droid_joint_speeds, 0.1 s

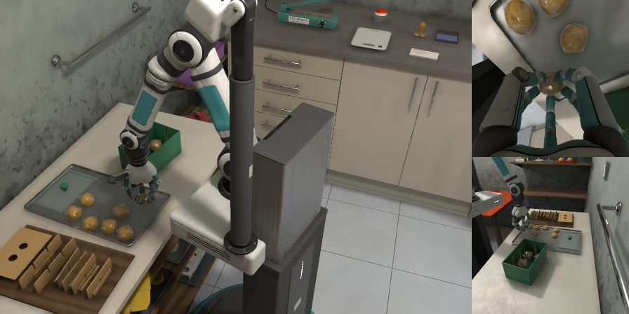R joints -13 17 137 0 27 86, 407 79 86, 0 0 -100, 28 -96 0, 37, tips 0 -24 147, 25 -8 146, 16 23 147, -16 23 147, -26 -8 147. Torso joints 648. Base. Camera -548 921 1223, 45 -65 -62, -82 -57 0

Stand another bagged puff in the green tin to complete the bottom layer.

[0.22, -0.19, -0.09, -0.05, 0.23, 0.01, 0.86, 0.000, 0.000, 0.000, 0.000, 0.000, 0.000, 0.000, 0.000, 0.000, 0.000, 0.000, 0.000, -0.005, -0.011, -0.003, 0.000, 0.000, 0.000, 0.00]
